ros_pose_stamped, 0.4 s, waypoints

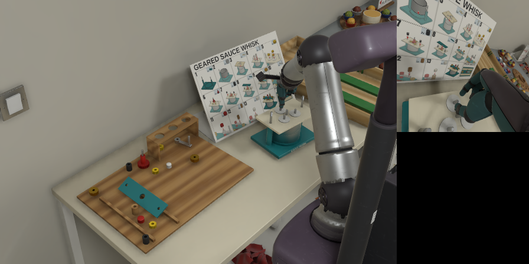R 552 -396 152, 3 -4 -100, 68 -73 4, 8, tips 15 30 124, 15 63 125, 6 44 69, -10 41 61, -21 38 56. Base. Camera -365 906 1248, 57 -55 -62, -70 -71 -1
pose: {position: {x: 0.5515, y: -0.3956, z: 0.1516}, orientation: {x: 0.930, y: 0.366, z: 0.006, w: 0.022}}
gripper: {position: 0.0082}
thumb: {thumb_x: 0.0146, thumb_y: 0.0302, thumb_z: 0.1238}
index: {index_x: 0.0152, index_y: 0.0632, index_z: 0.1252}
middle: {middle_x: 0.0064, middle_y: 0.0437, middle_z: 0.0687}
ring: {ring_x: -0.0099, ring_y: 0.0410, ring_z: 0.0613}
little: {little_x: -0.0211, little_y: 0.0383, little_z: 0.0565}
base: {forward: 0.0000, left: 0.0000, turn_left: 0.000}

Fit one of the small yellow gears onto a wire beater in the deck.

pose: {position: {x: 0.5516, y: -0.3956, z: 0.1581}, orientation: {x: 0.930, y: 0.366, z: 0.005, w: 0.021}}
gripper: {position: 0.0084}
thumb: {thumb_x: 0.0155, thumb_y: 0.0299, thumb_z: 0.1240}
index: {index_x: 0.0149, index_y: 0.0643, index_z: 0.1251}
middle: {middle_x: 0.0065, middle_y: 0.0435, middle_z: 0.0726}
ring: {ring_x: -0.0098, ring_y: 0.0409, ring_z: 0.0654}
little: {little_x: -0.0212, little_y: 0.0385, little_z: 0.0582}
base: {forward: -0.0001, left: -0.0001, turn_left: 0.000}
